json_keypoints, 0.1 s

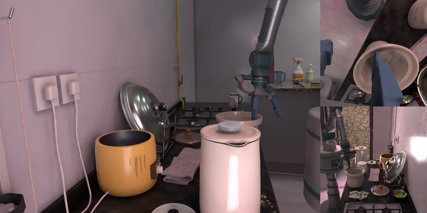R 457 -52 167, 3 5 -100, 51 86 6, 90. Camera -283 811 436, 87 -47 -19, -48 -88 -4
{"arm": {"points": [452.7, -57.8, 287.1, 428.3, -98.6, 163.9, 484.8, -4.4, 170.7]}}

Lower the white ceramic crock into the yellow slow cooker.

{"arm": {"points": [474.5, -68.0, 288.0, 450.0, -108.7, 164.9, 506.4, -14.6, 171.6]}}
